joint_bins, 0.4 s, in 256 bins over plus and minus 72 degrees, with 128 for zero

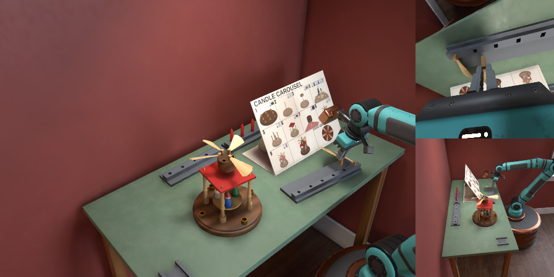R joints 17 -35 136 1 62 -6, 354 -87 99, 29 -7 -96, 21 98 -1, 8. Camera -178 1022 961, 62 -55 -56, -68 -74 -4

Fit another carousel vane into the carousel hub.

100 133 116 122 138 142 0
